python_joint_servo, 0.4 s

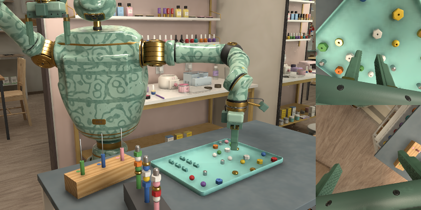R joints 143 23 -93 95 -93 125 -149, 403 -74 389, 0 0 -100, 0 100 0, 110. L joints 113 87 -116 96 117 -92 -66, 412 534 46, -1 -1 -100, 98 -21 -1, 26. Torso joints 263. Base. Camera 1378 374 410, -97 -9 -23, -9 100 -1
right.servo_j([2.503, 0.406, -1.616, 1.661, -1.628, 2.182, -2.604])
right.gripper.move(0.110)
left.servo_j([1.974, 1.511, -2.026, 1.677, 2.040, -1.599, -1.145])
left.gripper.move(0.026)
torso.move(0.263)
base.move(0.000, 0.000, 0.000)

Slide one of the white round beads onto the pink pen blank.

left.servo_j([1.954, 1.466, -2.013, 1.652, 2.049, -1.585, -0.819])
